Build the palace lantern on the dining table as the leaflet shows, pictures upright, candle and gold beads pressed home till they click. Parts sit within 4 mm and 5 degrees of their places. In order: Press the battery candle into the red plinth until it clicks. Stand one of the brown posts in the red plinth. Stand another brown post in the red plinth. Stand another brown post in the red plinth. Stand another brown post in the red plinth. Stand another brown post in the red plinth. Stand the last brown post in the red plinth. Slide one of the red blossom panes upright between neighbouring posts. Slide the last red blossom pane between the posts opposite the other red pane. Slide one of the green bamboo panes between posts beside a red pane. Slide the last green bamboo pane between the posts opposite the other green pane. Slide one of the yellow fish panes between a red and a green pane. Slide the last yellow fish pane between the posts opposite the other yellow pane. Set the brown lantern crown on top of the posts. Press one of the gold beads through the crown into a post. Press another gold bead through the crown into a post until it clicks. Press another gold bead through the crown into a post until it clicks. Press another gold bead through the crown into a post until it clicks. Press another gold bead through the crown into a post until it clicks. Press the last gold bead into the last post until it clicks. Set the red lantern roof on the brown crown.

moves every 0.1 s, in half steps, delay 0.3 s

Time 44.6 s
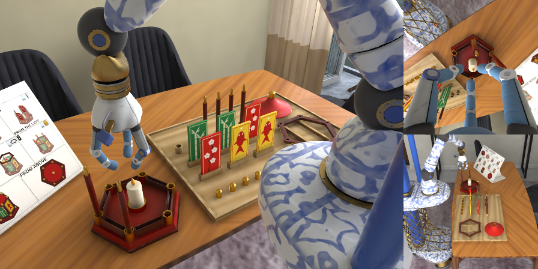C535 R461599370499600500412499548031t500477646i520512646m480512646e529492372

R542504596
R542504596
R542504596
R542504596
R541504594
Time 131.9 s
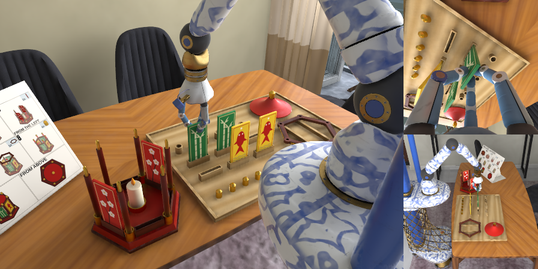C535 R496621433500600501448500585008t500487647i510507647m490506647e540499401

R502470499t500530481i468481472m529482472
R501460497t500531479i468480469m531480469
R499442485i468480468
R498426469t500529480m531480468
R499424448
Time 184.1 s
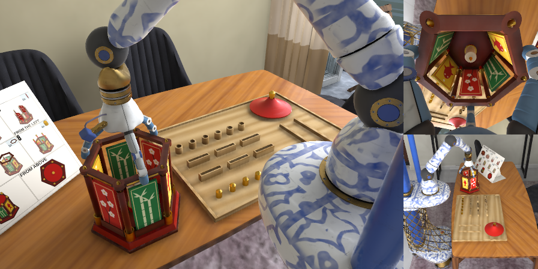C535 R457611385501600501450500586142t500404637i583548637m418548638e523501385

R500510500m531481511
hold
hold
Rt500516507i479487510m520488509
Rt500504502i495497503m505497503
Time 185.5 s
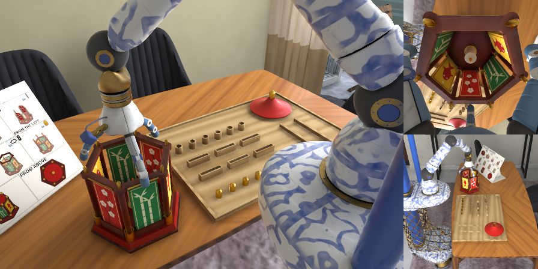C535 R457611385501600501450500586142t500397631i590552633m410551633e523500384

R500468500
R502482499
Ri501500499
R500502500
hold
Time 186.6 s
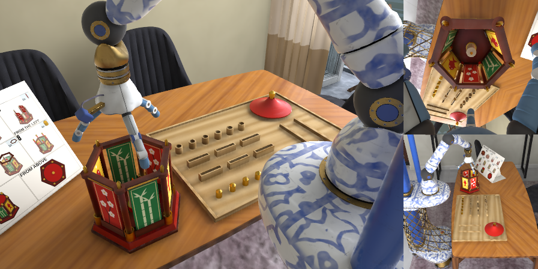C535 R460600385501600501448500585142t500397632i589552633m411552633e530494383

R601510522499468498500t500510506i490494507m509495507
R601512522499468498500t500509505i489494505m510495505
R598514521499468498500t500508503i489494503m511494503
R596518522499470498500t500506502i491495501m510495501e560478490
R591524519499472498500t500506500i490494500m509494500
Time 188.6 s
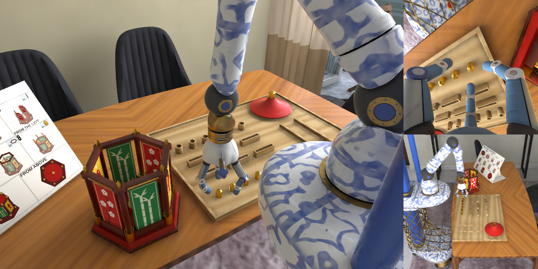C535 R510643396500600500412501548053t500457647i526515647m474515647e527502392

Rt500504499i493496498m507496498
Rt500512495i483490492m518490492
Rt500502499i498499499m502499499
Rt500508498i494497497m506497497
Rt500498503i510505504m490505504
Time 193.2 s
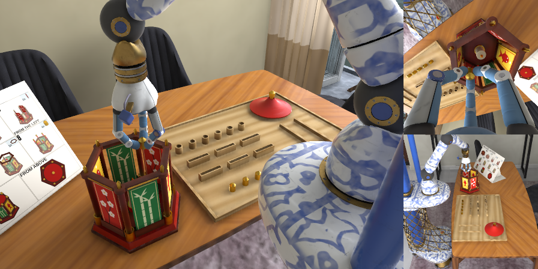C535 R461597381501600500412501548012t500485645i512507645m488507644e531495385

R421510474
R438522481
R464528489
R485530494
R496520499
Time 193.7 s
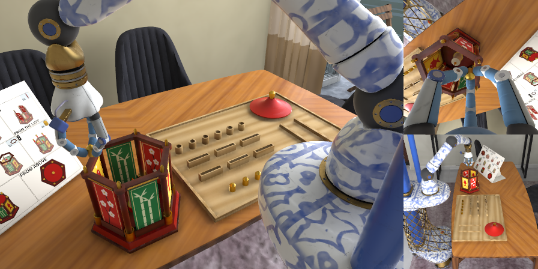C535 R440597374502600500412501548012t500485645i512507645m488507644e517506382

hold
R500502500499498503500
hold
hold
hold
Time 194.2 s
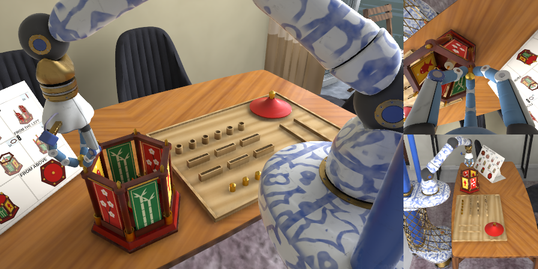C535 R437602373500600500412500548012t500485645i512507645m488507644e512510381

R501504502
R501508504
R501512504
R499512504
R499512503
R500514500
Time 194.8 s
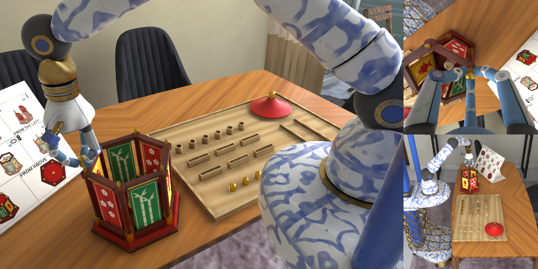C535 R437603373500600500412500548012t500485645i512507645m488507644e512511382

R500514500
R500514500
R502514499
R502514499
R500514500
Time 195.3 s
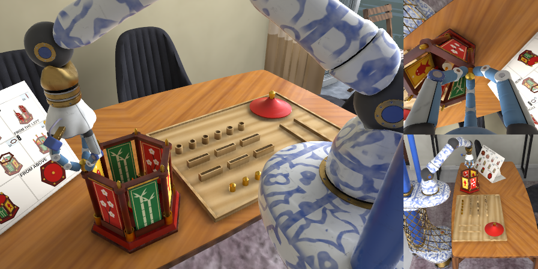C535 R436606374500600500412500548012t500485645i512507645m488507644e511512382

R500514500
R500518500e498504507
R500518500e498504507
Re499502503
hold
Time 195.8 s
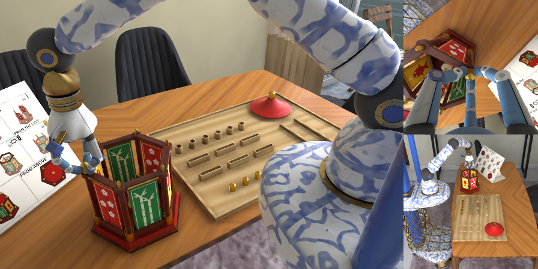C535 R437608373500600500412500548012t500485644i512507644m488507644e511513382

hold
R501510502t500503499i496497498m504497498
R501506502t500501500i499500500m501500500
R501506502t500499500i501500500m499500500
R501504502t500498500i501501500m499501500
R501502502t500498500i502501500m498501500
R500498500t500497500i502501500m498501500
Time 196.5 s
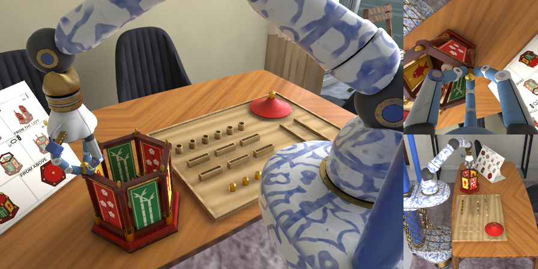C535 R437608373500600500412500548014t500485645i512507644m487507644e510513383

R502484499i502501500m498501500
R502468499t500497501i504502501m497502501
R510456503t500497501i504503501m496502501
R521450505t500497501i504503501m496502501
R546458511t500497501i503502501m497502501
R568476519
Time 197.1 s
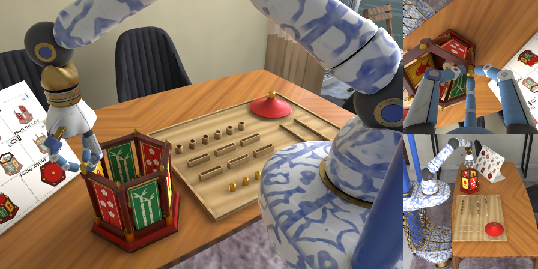C535 R437604373500600500412500548021t500480645i516509645m484509644e512511382

R585494526i502501501m499501501
R596508526
R600520527e570456507
R601526529501502497500e568462506
R600528531
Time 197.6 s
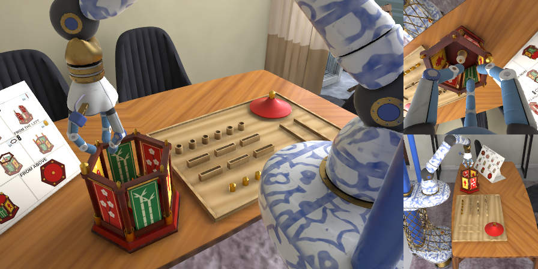C535 R453595378499600500412499547031t500477646i520512646m480512646e528496384

R598526532
R597526534
R595528537
R594532539
R590536541
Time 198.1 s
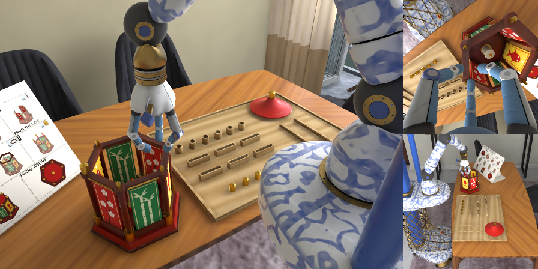C535 R477601385499600500412499548031t500477646i521512647m480512646e542488384

R585544538
R580552536
R572564532
R563576529
R550588523
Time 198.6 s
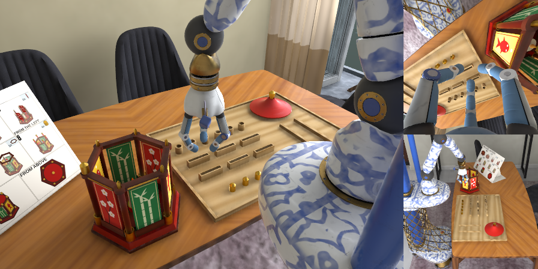C535 R505611396499600500412499548031t500477646i521512647m480512646e553485386

R536592517
R520584510
R510574505
R503556501
R498538501
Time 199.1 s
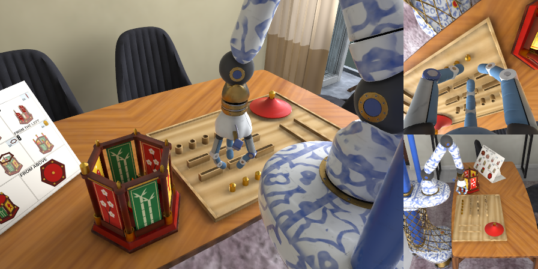C535 R518630401500600499412500548031t500477646i521512647m480512646e545492395

R498520501
R500508500
hold
hold
hold
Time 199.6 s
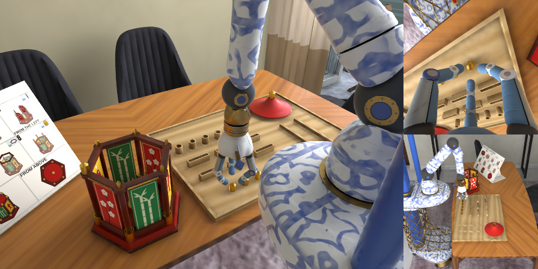C535 R519643402500600500412500548031t500477646i521512647m480512646e531501396

R500520500
R500534500
R497536499
R499530498
R502518499
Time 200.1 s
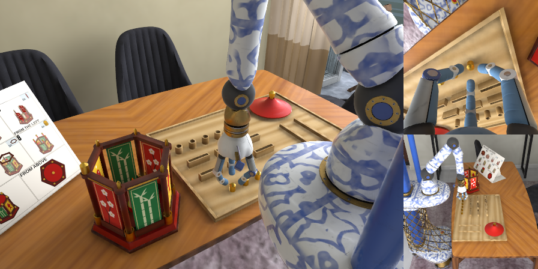C535 R520644402500600500412500548031t500477646i521512647m480512646e529502396

hold
hold
hold
R499504498t500505500i495497500m504498500
R500506500t500510500i491494500m509495500
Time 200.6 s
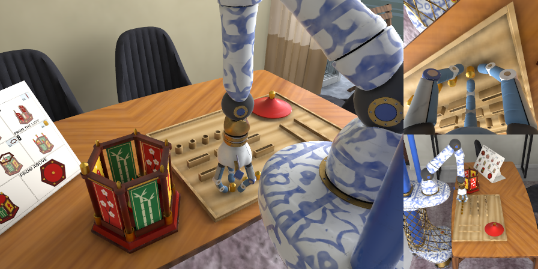C535 R520650402500600500412500548031t500477646i521512647m480512646e523507395

R500506500t500503499i496498498m504498499
Rt500501500i499499500m501500500
Rt500503500i497498500m503498500
Rt500503499i497498499m503498499
R500500500t500506497i491495496m509495496
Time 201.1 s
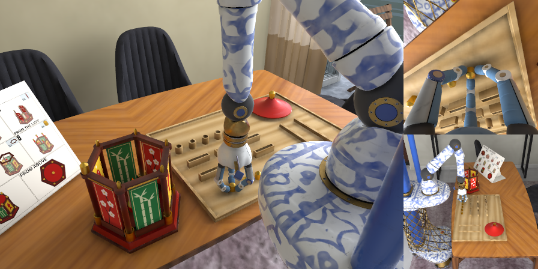C535 R520651402500600500412500548018t500483646i515508646m485509646e522508395

R500496500t500501500i498499500m501499500
R502484499t500504499i494497498m506497498
R502466499t500509496i489494494m511494494
R500442500t500510495i487493492m513493492
R497424499i488493493m512493493
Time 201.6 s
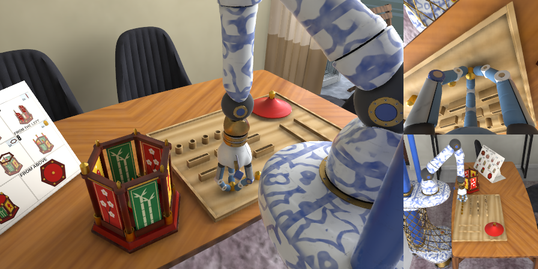C535 R519650402500600500412500548014t500485646i513507646m487508646e523507395

R493412498
R485408501e615442490
R475410502
R465416502
R448422501
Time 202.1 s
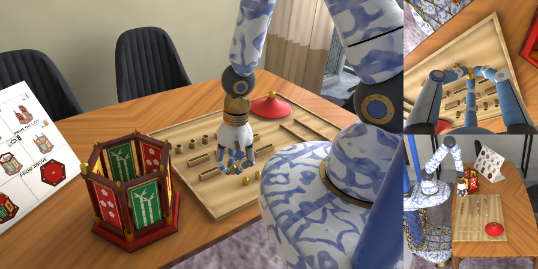C535 R518632402500600501412499548012t500486646i512507646m488507645e543493395

R433430502
R420444502
R410456504
R402470504
R399480503
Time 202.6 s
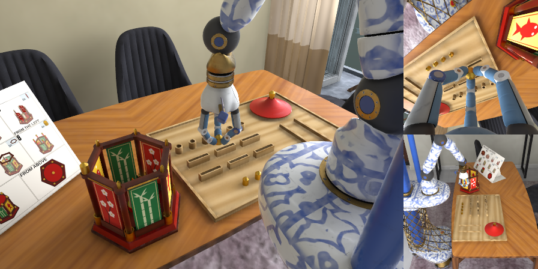C535 R505608403500600501412500548012t500486646i512507646m488507645e556485388

R399484501
R399484497
R399486490
R399486484501498502500
R400488480
